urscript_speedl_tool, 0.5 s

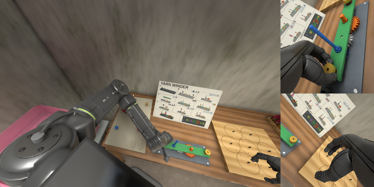R 493 489 44, 0 100 0, 8 0 100, 48, tips 13 9 105, 20 70 105, 6 70 105, -9 34 55, -18 33 50. L 157 633 184, -1 100 0, -84 -1 -54, 21, tips 13 -20 104, 20 -52 105, 4 -55 104, -8 -36 47, -18 -35 43. Base. Camera 700, 0 72 70, 100 0 0

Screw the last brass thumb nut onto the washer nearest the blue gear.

speedl(in_tool([0.001, 0.000, 0.000, 0.00, 0.00, 0.00]), a=5) # right
rq_move(103) # right
set_thumb([0.000, 0.000, 0.000]) # right
set_index([0.000, 0.000, 0.000]) # right
set_middle([0.000, 0.000, 0.000]) # right
set_ring([0.000, 0.000, 0.000]) # right
set_little([0.000, 0.000, 0.000]) # right
speedl(in_tool([0.000, 0.002, 0.001, 0.01, 0.00, 1.45]), a=5) # left
rq_move(234) # left
set_thumb([0.000, 0.000, 0.000]) # left
set_index([0.000, 0.000, 0.000]) # left
set_middle([0.000, 0.000, 0.000]) # left
set_ring([0.000, 0.000, 0.000]) # left
set_little([0.000, 0.000, 0.000]) # left
set_base([0.000, 0.000, 0.000])
